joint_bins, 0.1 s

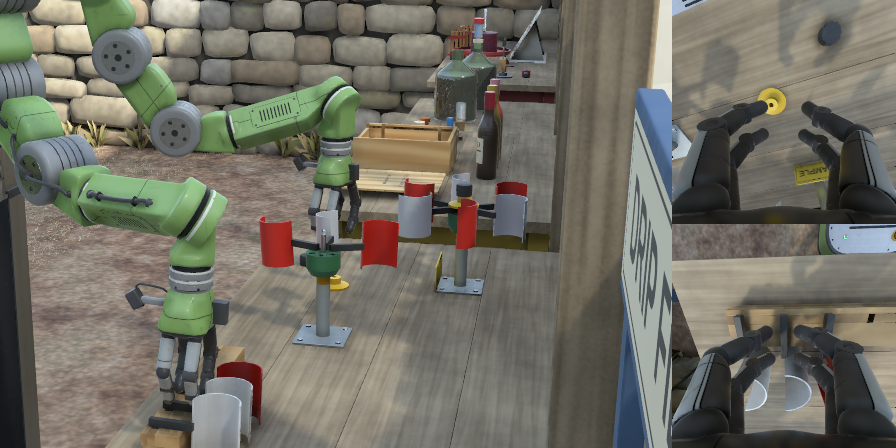R joints 30 0 39 56 136 119 18, 451 -428 77, -5 -3 -100, -1 100 -3, 22, tips 18 -19 146, 18 19 146, -18 19 147, -18 -19 146. L joints 13 13 11 84 129 136 9, 510 293 111, 0 0 -100, 31 95 0, 37, tips 19 27 147, 18 -26 147, -18 -26 147, -18 26 146. Torso joints 827. Base. Camera 929 -1780 718, -19 94 -27, 98 20 1

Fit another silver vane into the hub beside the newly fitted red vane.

128 129 126 127 130 125 130 29 128 128 128 128 128 128 128 128 128 128 128 128 128 128 128 128 128 128 128 75 128 128 128 128 128 128 128 128 128 128 128 128 128 128 128 128
